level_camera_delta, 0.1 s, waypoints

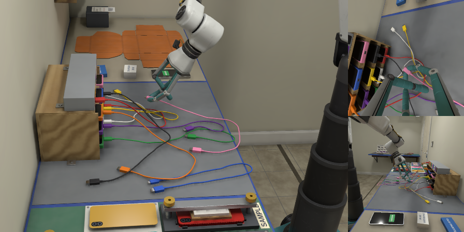R -43 671 1277, -56 82 11, 80 57 -15, 37, tips 0 53 154, 11 5 201, -10 4 200. Base. Camera 1596, 3 50 86, 100 -5 0

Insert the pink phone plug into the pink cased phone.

R500498501500500500498t500500500i480497494m520496493 B501500500
